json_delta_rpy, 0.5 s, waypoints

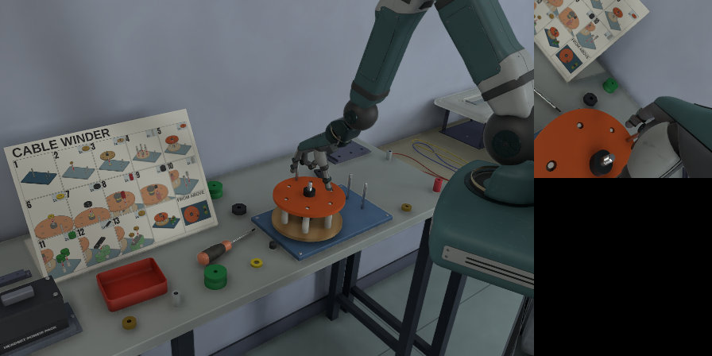R 495 -105 154, 0 -2 -100, 97 -25 1, 70, tips 15 -11 123, 16 105 124, 6 43 78. Base. Camera 41 937 787, 42 -76 -49, -86 -50 3

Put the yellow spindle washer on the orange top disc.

{"arm": {"position": {"x": 2.2, "y": 11.8, "z": 5.9}, "rotation": {"roll": 0.0, "pitch": 0.0, "yaw": 1.5}, "grip": 0.51, "thumb": {"thumb_x": 0.1, "thumb_y": 14.9, "thumb_z": 0.6}, "index": {"index_x": -0.6, "index_y": -18.3, "index_z": -2.3}, "middle": {"middle_x": 0.0, "middle_y": 0.0, "middle_z": -4.0}}}
